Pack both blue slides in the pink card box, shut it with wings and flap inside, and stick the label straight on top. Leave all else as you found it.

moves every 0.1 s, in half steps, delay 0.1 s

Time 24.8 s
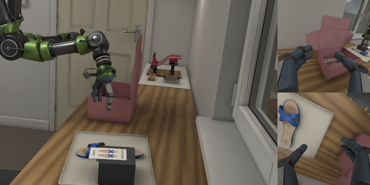C516 R473603563500600501453499588089t500447645i512552647m488553647e379559588 L449572702587509451451500413059t500539645i512462646m488462646e337565697

R516530322498558499500
R516530322498558499500
R512524352498548499500
R506516404498532499500
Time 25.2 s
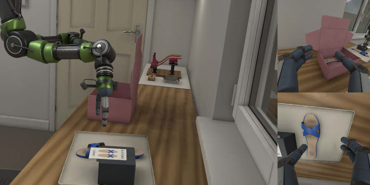C516 R475607539500600501478499598089t500447645i512552647m488553647e390554578 L449572702587509451451500413059t500539645i512462646m488462646e337565697

hold
R498502486
hold
hold
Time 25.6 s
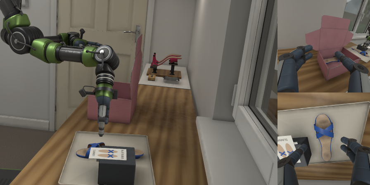C516 R476610523500600501496499600089t500447645i512552647m488553647e395550573 L449572702587509451451500413059t500539645i512462646m488462646e337565697

R500500500
R499522502
R498558504
R497592505499500502500t500502500i500499500m500499500
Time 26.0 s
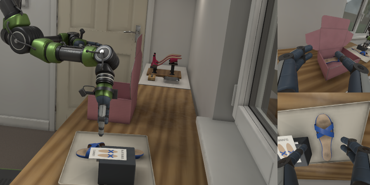C516 R477610523500600500496500600089t500447645i512552647m488553647e395549573 L449572702587509451451500413059t500539645i512462646m488462646e337565697

R497610505t500507500i500496500m500496500
R498608504t500504500m500497500
R496594503t500505500i500496500m500496500
R499568502t500500501i500498500
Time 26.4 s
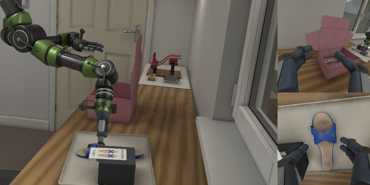C516 R476625524499600500496500600082t500451645i512550646m488550647e399547572 L449572702587509451451500413059t500539645i512462646m488462646e337565697

R496540503
Rt500499500
Rm500498500
Rt500504500i500495500m500495500
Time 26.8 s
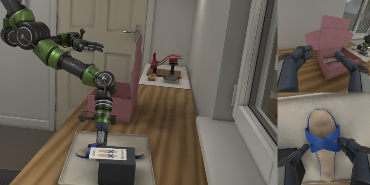C516 R476633524499600500496500600080t500451646i512548646m488549647e402545571 L449572702587509451451500413059t500539645i512462646m488462646e337565697

Rt500505500m500495500
Rt500505500i500495500m500499500
Rt500500499i500495500m500501500
Rt500505500m500495500
Rt500511499i500491500m500490500
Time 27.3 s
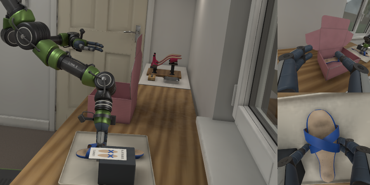C516 R476634524499600500496500600075t500454645i512544647m488547647e402545571 L449572702587509451451500413059t500539645i512462646m488462646e337565697

Rt500517498i500488499m500486499
Ri500488499m500488499
R500492500t500517498i500486499m500486499
R500478500m500486499
R500456500m500485499
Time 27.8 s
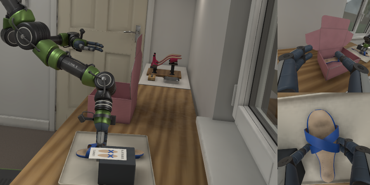C516 R476634524499600500496500600068t500458645i512542646m488545646e402545571 L449572702587509451451500413059t500539645i512462646m488462646e337565697

R500428500
R499406502
R499392502
R496408503
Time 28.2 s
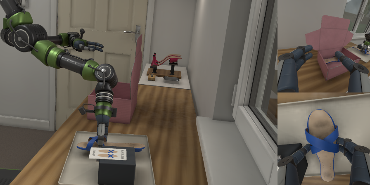C516 R477624524499600500496500600065t500459645i512540647m488543647e398548572 L449572702587509451451500413059t500539645i512462646m488462646e337565697

R497438501
hold
hold
hold
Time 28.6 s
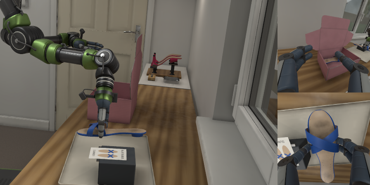C516 R476613524499600500496500600064t500460645i512539647m488543647e396549573 L449572702587509451451500413059t500539645i512462646m488462646e337565697

hold
hold
Ri500492499
hold
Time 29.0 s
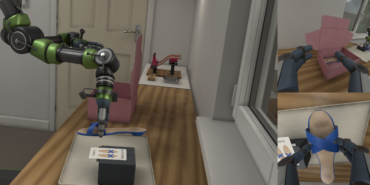C516 R476613524499600500496500600063t500460645i512538646m488543647e396549573 L449572702587509451451500413059t500539645i512462646m488462646e337565697

R500498500
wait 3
R480486539499484497500
R465474579499466497500
R450464612500452500500
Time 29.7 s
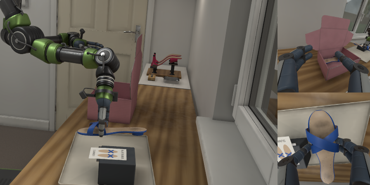C516 R476612525499600500495500600063t500460645i512537646m488543647e395550574 L449572702587509451451500413059t500539645i512462646m488462646e337565697

R443458626500446500500
R441456630500444500500
R443456630500442500500
R448460630502442501500
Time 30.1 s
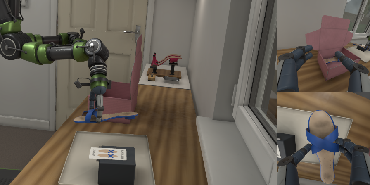C516 R469606543500600499468501595063t500460645i512537646m488543647e380559583 L449572702587509451451500413059t500539645i512462646m488462646e337565697

R455462634502444501500
R464466639502444501500
R475470644502444501500
R489476651504444502500
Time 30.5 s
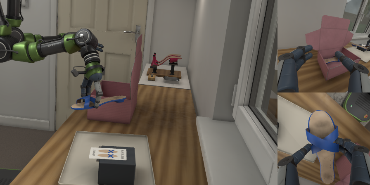C516 R461600563500600499441500581063t500460645i512537646m488543647e367563589 L449572702587509451451500413059t500539645i512462646m488462646e337565697

R501480657504446502500
R516486660503448504500
R526490661503450504500
R534494663503450504500
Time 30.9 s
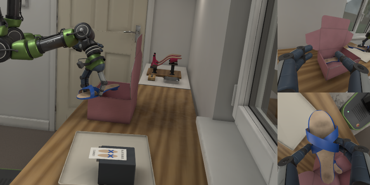C516 R461596587499600499420499560063t500460645i512537646m488543647e364564593 L449572702587509451451500413059t500539645i512462646m488462646e337565697

R537498662503452504500
R540498661504452502500
R540498661505452503500
R541498659505452503500
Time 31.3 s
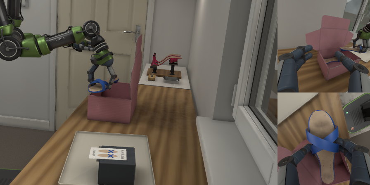C516 R467595612496600499407497537063t500460645i512537646m488543647e371562598 L449572702587509451451500413059t500539645i512462646m488462646e337565697

R538498651503456504500
R527498610504468502500
R514498565
R505498525503492499500
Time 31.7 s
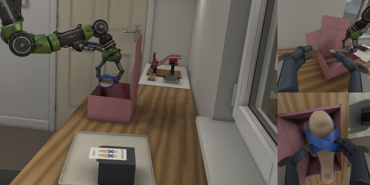C516 R473595636495600499401495514063t500460645i512537646m488543647e380558606 L449572702587509451451499413059t500539645i512462646m488462646e337565697

hold
R498500499
hold
hold
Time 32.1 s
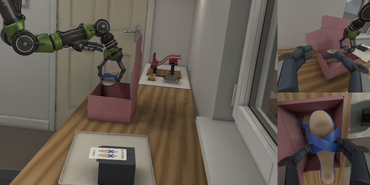C516 R474595639495600500401495510063t500460645i512537646m488543647e381557607 L449572702587509451451500413059t500539645i512462646m488462646e337565697

hold
hold
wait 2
R496536498502500505500
R496572498502500510500
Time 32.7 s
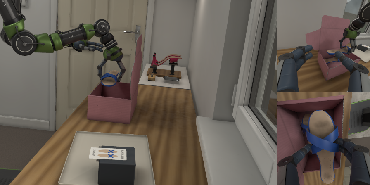C516 R473595639495600500401495510063t500460645i512537646m488543647e381558607 L449572702587509451451500413059t500539645i512462646m488462646e337565697

R496602498502500514500
R496612498503500517500
R494612499503500517500
R489610499503500517500
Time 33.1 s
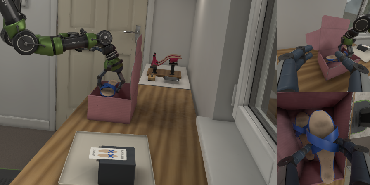C516 R473610639487599501401487510063t500460645i512537646m488543647e383557607 L449572702587509451451500413059t500539645i512462646m488462646e337565697

R486600502502500514500
R484592501503500513500
R487576500
R491560500502500505500t500510500i500495500m500490499
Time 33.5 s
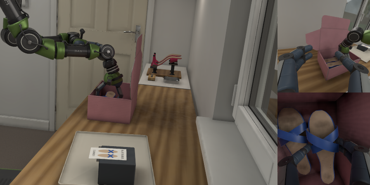C516 R471626639479598502403479510063t500460645i512537646m488543647e386555608 L449572702587509451451500413059t500539645i512462646m488462646e337565697

R496538498t500503500i500498500m500496500
R499522497t500499500i500501500m500501500
Rt500498500i500502500m500502500
Rt500497500i500504500m500503500
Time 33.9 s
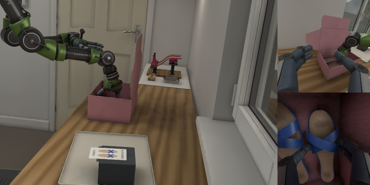C516 R471631639477597502403477510066t500458645i512538646m488545647e388554609 L449572703587509451451499413059t500539645i512462646m488462646e337565697

Rt500497500i500505500m500503500
Rt500497500m500503500
Ri500504500
Rm500503499
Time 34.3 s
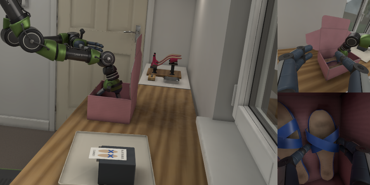C516 R471632639477597502403477510072t500456645i512542646m488547647e388554609 L449572702587509451451500413059t500539645i512462646m488462646e337565697

Rt500498499i500501500
Ri500499500m500503499
hold
R500498500t500501500
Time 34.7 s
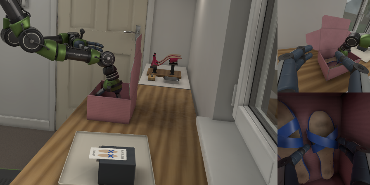C516 R471632639477597502403477510075t500454645i512544646m488548647e388554609 L449572702587509451451500413059t500539645i512462646m488462646e337565697

R503472499500500496500m500502500
R507442499500500491500
R510410498498500486500t500500501i500502500m500499500
R511390496498502481500t500505501i500496500m500496500
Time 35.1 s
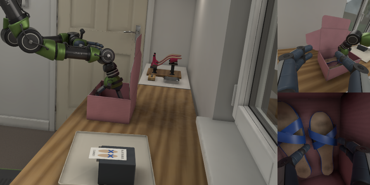C516 R472627639480598502403479510075t500455645i512543646m488550646e387555608 L449572702587509451451499413059t500539645i512462646m488462646e337565697

R511378496505510482500t500506501i500495500m500488500
R506376496515522483500
R503402495530542495500t500504500m500497500
R497436492546560507500t500501500m500498500
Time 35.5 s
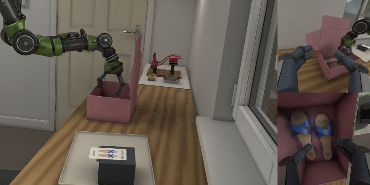C516 R474608639490599507402489516063t500460646i512539646m488540646e382557606 L449572702587508451451499413059t500539645i512462646m488462646e337565697

R495466488556572517500t500504499i500497500m500497500
R495480488563576523500t500500499i500499500m500497500
R496484487564578523500t500499500
R496484485563578525500i500501500
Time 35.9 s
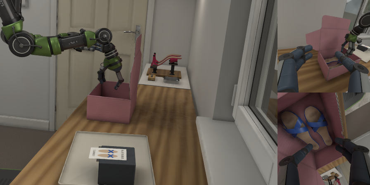C516 R473602639490592539415472545059t500462645i512537646m488538646e381558602 L449572702587509451451499413059t500539645i512462646m488462646e337565697

R497480479563580527500t500499501
R500476473562580529500
R503474468563580531500
R507470463563578531500 L499502497502500501500
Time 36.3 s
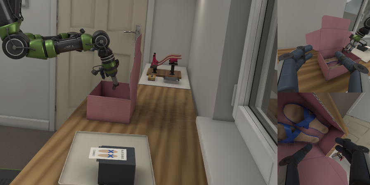C516 R473598637500575566441447560060t500460646i512538646m488538646e378560597 L449572702587509451451500413059t500539645i512462646m488462646e337565697

R511466456560578532500 L515512479519508503500
R512464450559578534500 L531524457538518505500
R513462444560578537500 L547532438554526509500
R510464440559578539500 L554536429562530511500
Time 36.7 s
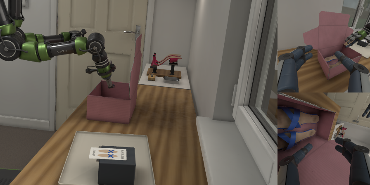C516 R476592630525549584483417554060t500461646i512538646m488538646e374561593 L451574699584516448446508416059t500539645i512462646m488462646e338565699

R508464435560576541500 L559530427567528509500
R504466430559574543500 L559522427571526506500
R500468424560574546500 L561512428572524503500
R496470419562572547500 L563504429572522500500
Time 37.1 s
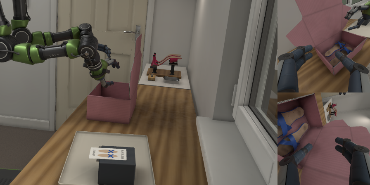C516 R478586620551531581520405524060t500461646i512538646m488538646e368563590 L460579687574539445434533433059t500539645i512462646m488462646e348565704

R491472415561570548500 L566490428572520496500
R488474413562568551500 L568474427572516489500
R481478412562564554500 L569454421571512484500
R474480413564562555500 L568438418569510479500
